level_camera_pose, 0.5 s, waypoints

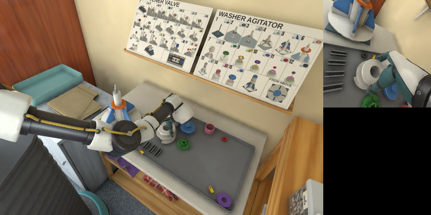R 52 734 631, 0 100 0, -43 0 90, 96, tips 15 -12 123, 24 106 124, 7 106 125, -10 40 66, -22 39 59. Base. Camera 820, 2 68 73, 100 -3 0
R513684408500600500457500590096t500500500i500500500m500500500r500500500l500500500 B500500500

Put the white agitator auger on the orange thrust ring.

R513684408500600500457500590087t500509501i500493501m500495500
